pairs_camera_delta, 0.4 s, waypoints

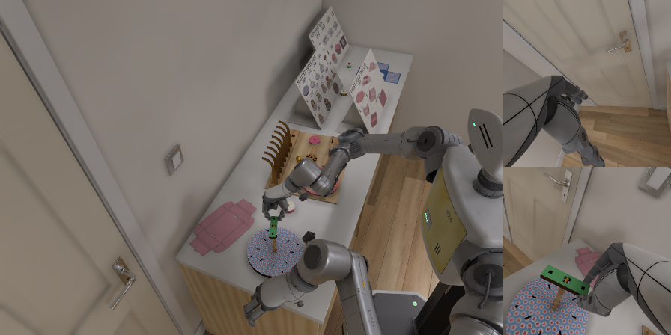R 84 183 1360, 4 82 57, -99 -6 15, 10, tips 16 32 133, 17 68 135, 7 49 68, -11 46 61. L 57 339 909, 7 68 73, 97 -21 9, 104, tips 9 10 133, 25 -112 135, 6 -113 135, -11 -113 131. Base. Camera 1310, -7 -68 -73

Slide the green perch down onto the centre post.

R: position x=+1 y=+0 z=+0 rotation rx=+0.5 ry=-0.3 rz=-0.5 grip=-10 thumb thumb_x=+1 thumb_y=+7 thumb_z=-2 index index_x=+1 index_y=-7 index_z=-2 middle middle_x=+0 middle_y=+0 middle_z=+0 ring ring_x=+0 ring_y=+0 ring_z=-1 | L: position x=+0 y=+0 z=+0 | base forward=+0 left=+0 turn_left=+0.0
